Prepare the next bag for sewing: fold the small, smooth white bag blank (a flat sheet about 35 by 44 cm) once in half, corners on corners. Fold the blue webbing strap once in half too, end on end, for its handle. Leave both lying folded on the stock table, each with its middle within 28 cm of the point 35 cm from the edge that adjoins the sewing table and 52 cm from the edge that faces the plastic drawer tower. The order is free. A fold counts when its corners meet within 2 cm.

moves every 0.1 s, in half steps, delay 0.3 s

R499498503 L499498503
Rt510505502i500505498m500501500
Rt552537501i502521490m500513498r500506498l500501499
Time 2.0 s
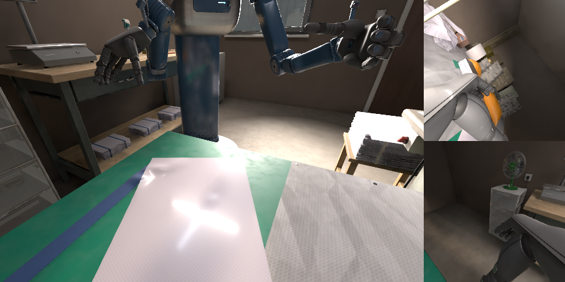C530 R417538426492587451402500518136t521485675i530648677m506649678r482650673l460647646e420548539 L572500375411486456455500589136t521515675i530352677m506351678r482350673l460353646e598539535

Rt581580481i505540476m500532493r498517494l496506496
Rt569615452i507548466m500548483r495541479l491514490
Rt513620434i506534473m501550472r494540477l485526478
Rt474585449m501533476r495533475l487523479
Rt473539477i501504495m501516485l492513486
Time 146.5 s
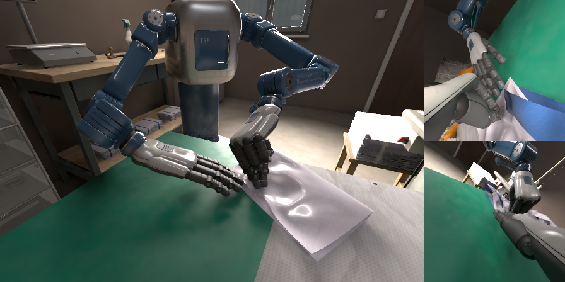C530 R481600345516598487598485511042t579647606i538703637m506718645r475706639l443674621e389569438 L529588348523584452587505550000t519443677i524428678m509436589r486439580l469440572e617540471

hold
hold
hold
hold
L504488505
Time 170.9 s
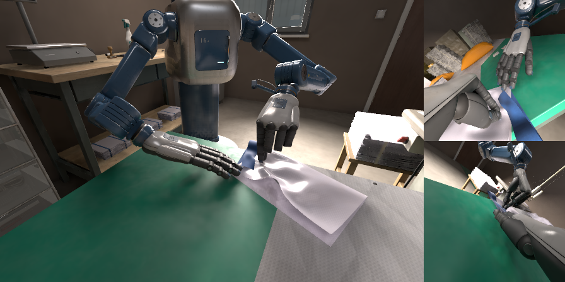C530 R483602361520597487598482512042t579647606i538703637m506718645r475706639l443674621e382574448 L538587375491598485545518588000t521443677i524428678m509436589r485439580l469441572e630553492

L501486504499498498500
L503470507497498499500t501492497i501507498m500501502r500501502l501501502
L505450519492498501500t501504499i499490502m500501508l502504504
L510440537484498504500t500516500i498483501m500502515r500502507l501503510
L518442555476496505500t500517500i497480501r500503512l501502510
L522454567471494507500t500512500i498482500m500500508
L520472574467494509500i499493499r500501506
Rm501492509 L519484574465494509500l500500501
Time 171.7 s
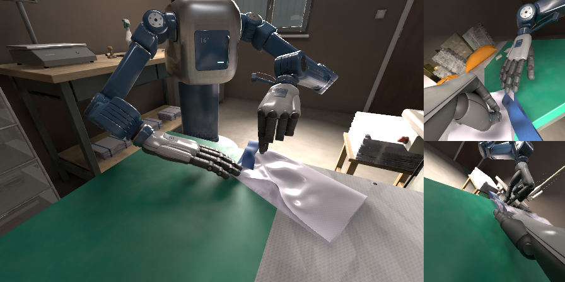C530 R483602361520597487598482512042t579647606i538703637m506718645r475706639l443674621e382574448 L538580377491598481543521588000t521446677i523425679m509437595r486440582l470443575e634552495

L518496573464494508500
L516506569464494508500e516544616
L514514563465494509500e512536613
L513518559465494509500e502538613
L508522553469496508500e486548607
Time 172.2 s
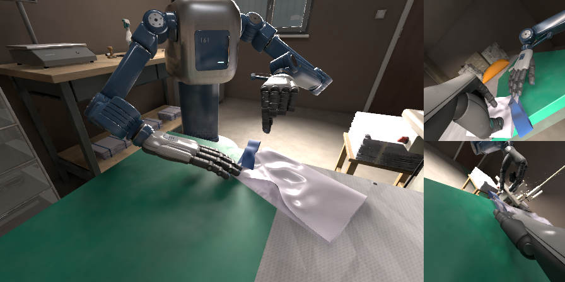C530 R483602361520597487598482511042t579647606i538703637m506718645r475706639l443674621e381574448 L544570394486586451536550579016t521460677i521408678m509438606r486443594l469444584e642562521

L506526547472496507500e472554599
R498508501 L504530542474496506500e459558593
L502534533474494506500e447562590
Rm501492508 L500538528476494505500e432568585
L498542527478496504500e414574588
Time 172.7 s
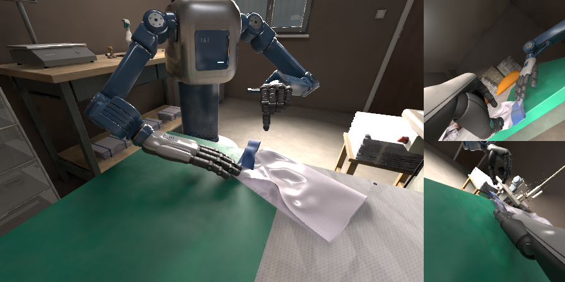C530 R483602361520597487598482512042t579647606i538703637m506717645r475706639l443674621e382574448 L546573407483567428528573562016t521460677i521408678m509438606r486443594l469444584e642573549

L495546519483496505500e400576580
L494546511488498503500e398570564
L494536502494498500500e426548536
L498518501
hold
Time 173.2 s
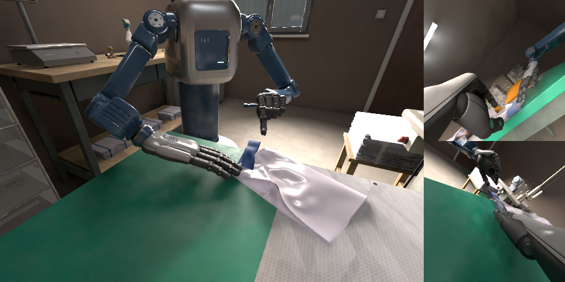C530 R483602361520597487598481512042t579647606i538703637m506717645r475706639l443674621e382574448 L546581414483551416522585547016t521460677i521408678m509438606r486443594l469444584e624589571

hold
R499512503 L490498485t500499500
R499516503 L481498469t500501500i500498500
R499518503m501492509 L475500458
L474504461
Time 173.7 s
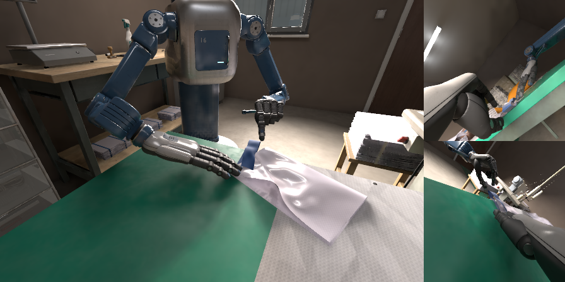C530 R483602361520597487598482512042t579647606i538703637m506718645r475706639l443674621e382574448 L546585414484549414521587545016t521460677i521408678m509438606r486443594l469444584e615595576

R499512503i500499502 L479504468
Rm501489512 L486504475t500497500i500503500
L492502484t500494500i500506500
Ri500499501m502488513 L494502490i500506500
Ri500499501 Lt500495500i500507500
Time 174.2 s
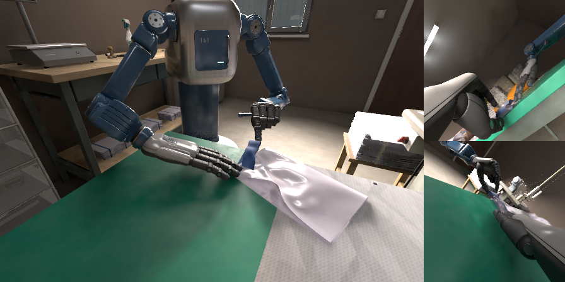C530 R483603361521597487597480512043t579647606i538704636m506720642r475706639l443674621e382575449 L540586404484549414521587545018t521461677i522406678m509438606r486443594l469444584e612598565

L500498500t500495500i501507500
Rm502488513 Lt500495500i501507500
Rm502487513 Lt500495500i501507500
Rm502487514 Lt500495500i501507500
Lt500495500i501507500
